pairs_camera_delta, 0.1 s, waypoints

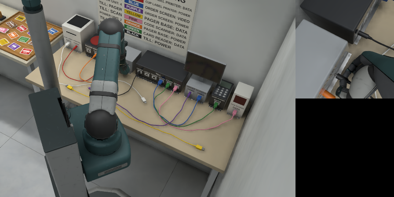R -168 -175 1715, -49 -10 86, 59 69 42, 0, tips 19 36 106, 19 56 108, 6 45 63. Base. Camera 2039, 6 -67 -74

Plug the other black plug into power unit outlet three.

position x=+1 y=-2 z=+1 rotation rx=+0.1 ry=+0.0 rz=+0.1 grip=+1 thumb thumb_x=+3 thumb_y=+17 thumb_z=-10 index index_x=+4 index_y=-16 index_z=-13 middle middle_x=+0 middle_y=+0 middle_z=-1 | base forward=+0 left=+0 turn_left=+0.0
